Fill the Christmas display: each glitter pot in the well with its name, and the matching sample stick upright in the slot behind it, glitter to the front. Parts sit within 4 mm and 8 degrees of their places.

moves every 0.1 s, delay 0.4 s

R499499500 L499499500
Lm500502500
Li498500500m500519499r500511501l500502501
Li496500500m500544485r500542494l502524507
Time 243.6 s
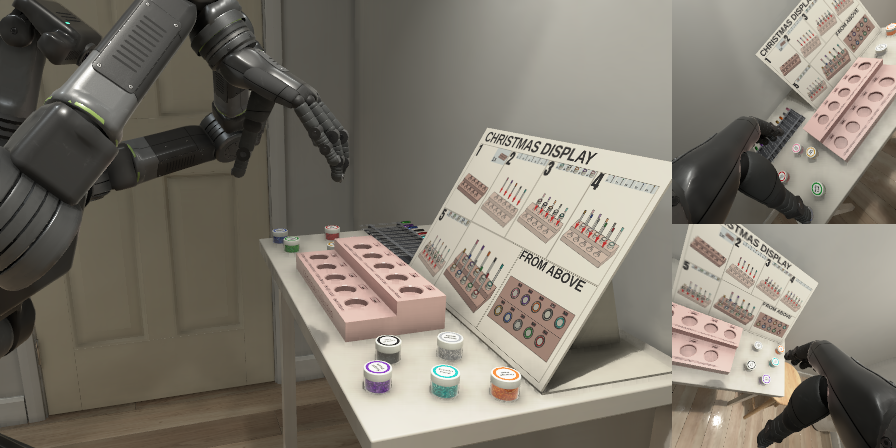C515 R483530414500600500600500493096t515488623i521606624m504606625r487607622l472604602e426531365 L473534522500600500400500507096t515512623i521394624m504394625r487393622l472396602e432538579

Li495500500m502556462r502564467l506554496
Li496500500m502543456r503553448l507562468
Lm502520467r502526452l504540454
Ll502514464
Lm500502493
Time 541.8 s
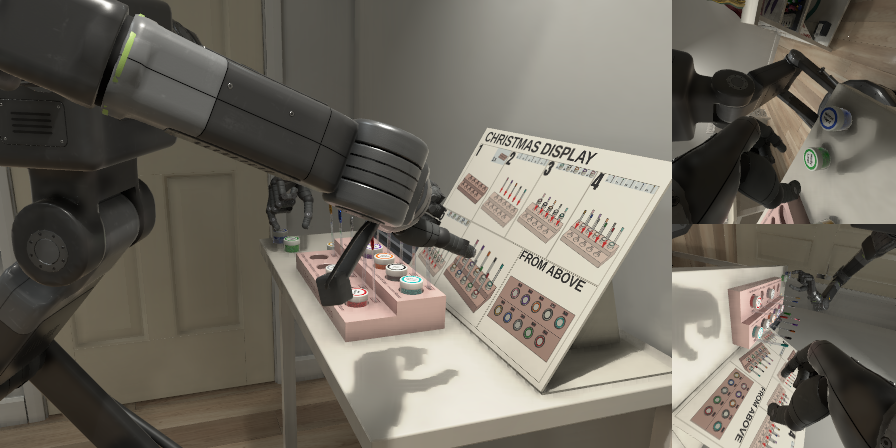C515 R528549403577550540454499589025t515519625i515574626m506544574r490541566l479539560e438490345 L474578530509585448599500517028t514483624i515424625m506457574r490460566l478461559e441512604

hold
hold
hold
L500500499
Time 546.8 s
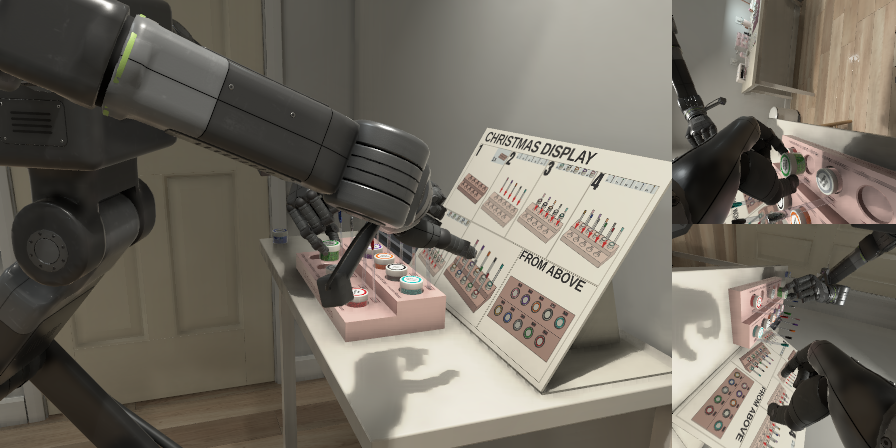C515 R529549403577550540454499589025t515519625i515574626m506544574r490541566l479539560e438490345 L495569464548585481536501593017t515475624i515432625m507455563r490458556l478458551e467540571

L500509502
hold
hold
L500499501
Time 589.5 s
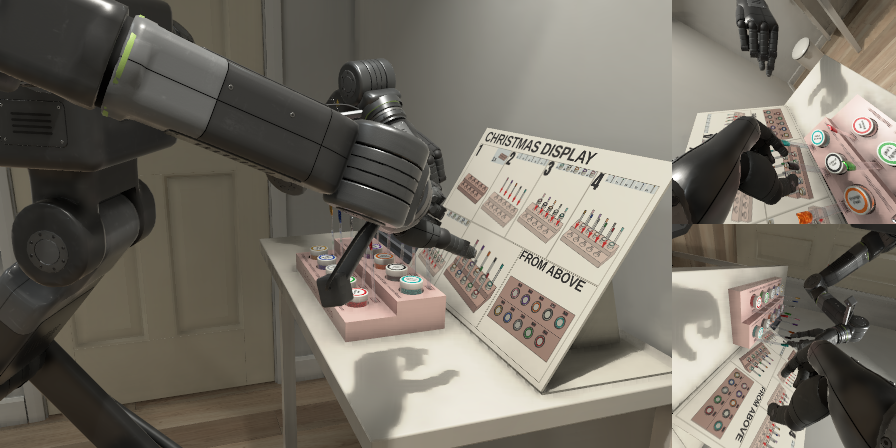C515 R529549403577550540454499589025t515519625i515574626m506544574r490541566l479539560e438490345 L527555458528595508472500596015t515474624i515432625m507457574r490460566l478461560e476549535

hold
L500499501t501497500i500502500m500500499r500500499l501500499
L500499500t501498500i500501500m499500500r499500500l501500500
Lt501496500i500504500r499500500
L499499500t500496500i500504500m500500501r500500501
Li500504500
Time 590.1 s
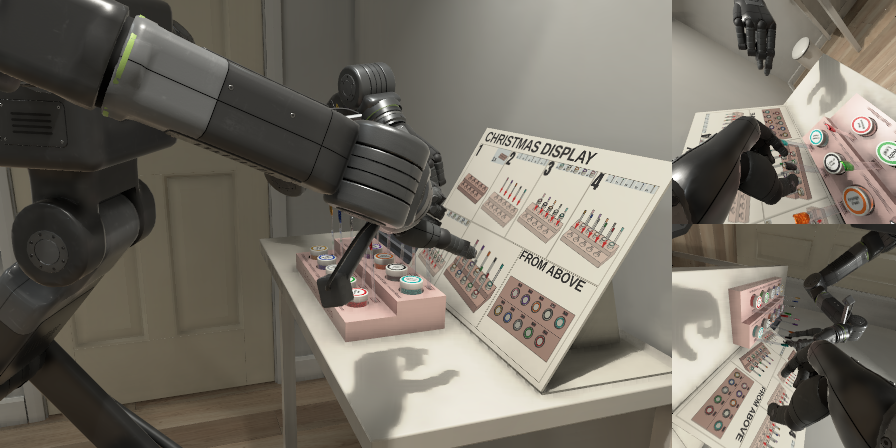C515 R529549403577550540454499589025t515519625i515574626m506544574r490541566l479539560e438490345 L527556458529595509472500596015t515474624i515432625m507457574r490460566l478461560e475549535

Lm500500499r500500499l500500499
Lm500499500r500500499l499500500
Lt500499500i500502500m500500499l500500499
Lt500498500m500500499r500499498
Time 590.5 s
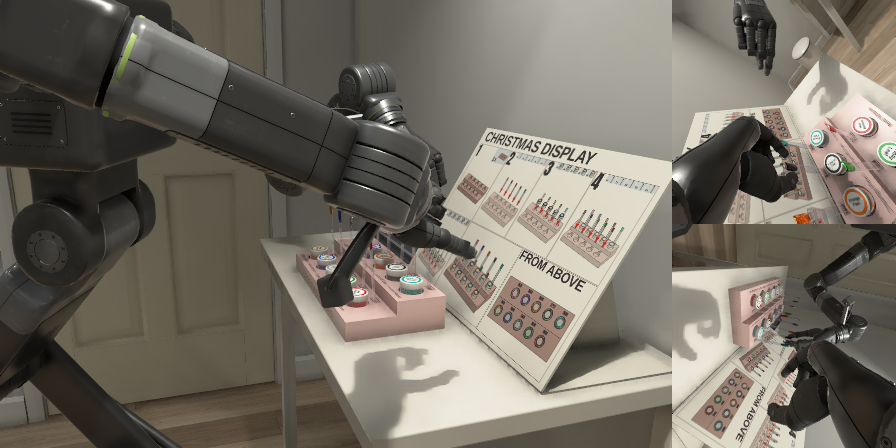C515 R529549403577550540454499589025t515519625i515574626m506544574r490541566l479539560e438490345 L527556458529595509472500596009t515470624i516435625m506457574r490460566l479461560e475549534

Lt500499500i500501500m500500501r500500501l501500500
Lt500498499i500502499m500500499r500500499l501500500
Lt499500500i500501500m500500501r500500501l500500501
Lt500498500i500502500m500500499l500499500
L499499503t500499500m500500499r500500499l500500499
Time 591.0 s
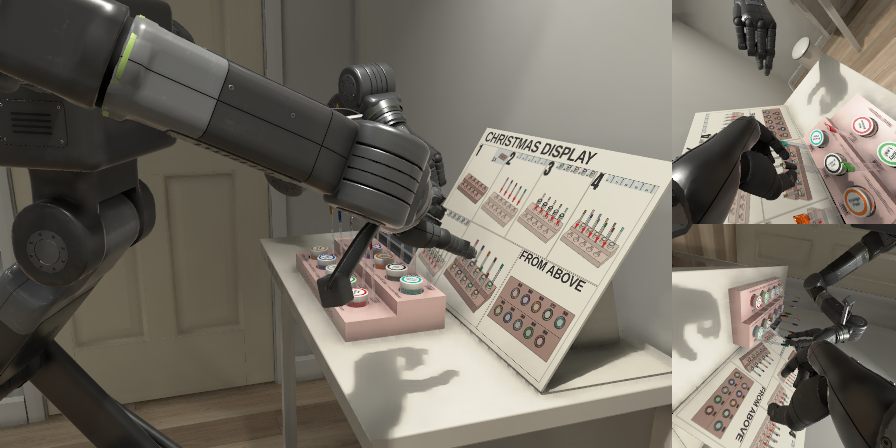C515 R529549403577550540454499589025t515519625i515574626m506544574r490541566l479539560e438490345 L527556458529595509472500596006t515468624i516438625m506457573r490460565l478461559e475549534

L498499506m500500498r500500498l500500498
L497499508t500501500i500499500m500500502r500500501l500500501
L497499507m500500502
L498499506r500500502
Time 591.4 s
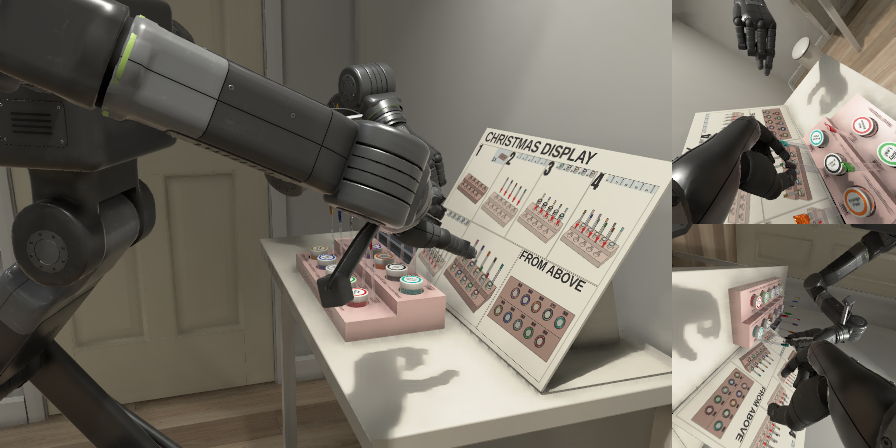C515 R529549403577550540454499589025t515519625i515574626m506544574r490541566l479539560e438490345 L527556458529595509472500596004t515467624i516439625m506457573r490460566l479461559e475549535

L499498505
L499498503
Lt500504500i499496500
Lt500505500
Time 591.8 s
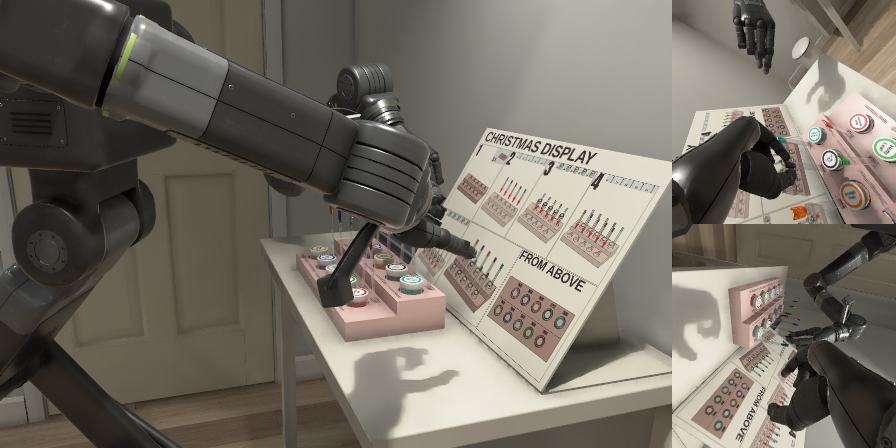C515 R529549403577550540454499589025t515519625i515574626m506544574r490541566l479539560e438490345 L526556460529595508472500596004t515467624i516439625m506457574r490460566l478461560e474549537

hold
hold
Lt500503500i500497500
L499496501
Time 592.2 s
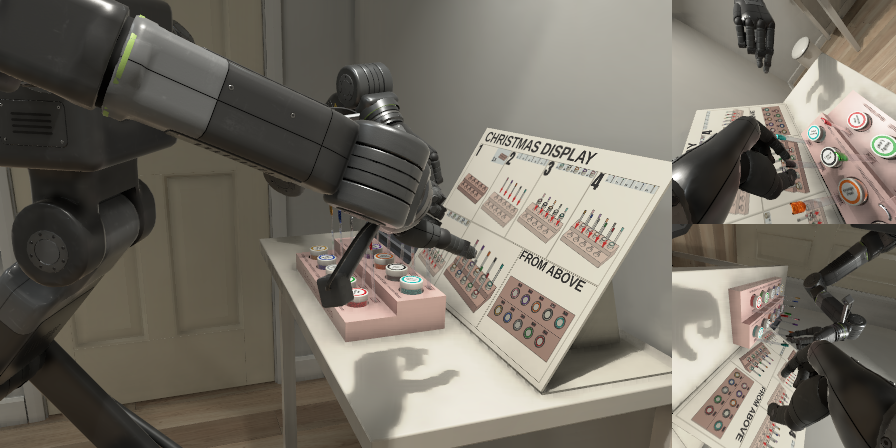C515 R529549403577550540454499589025t515519625i515574626m506544574r490541566l479539560e438490345 L526556461529595509472500596007t515469624i515437625m506457574r490460566l478461560e474549537

L499492501
L499486501
L499483500
L499484500
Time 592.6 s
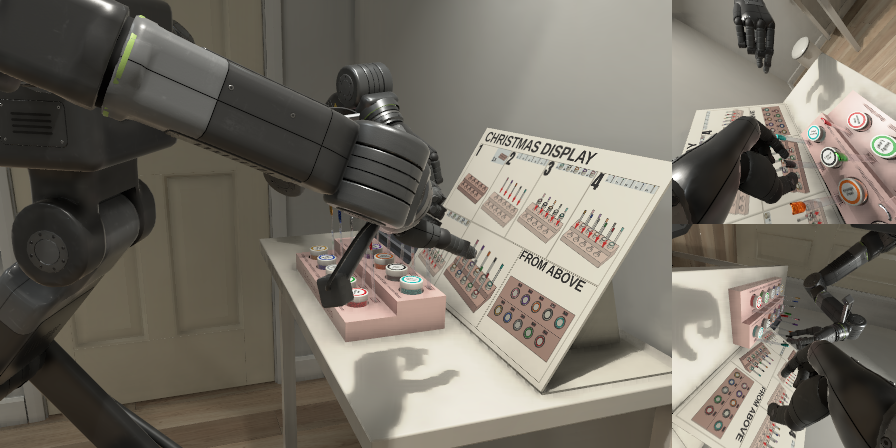C515 R529549403577550540454499589025t515519625i515574626m506544574r490541566l479539560e438490345 L526555461528595509472500596013t515473624i515434625m506456574r490460566l478461560e475549537

L499489501
L500494501
hold
L499499501
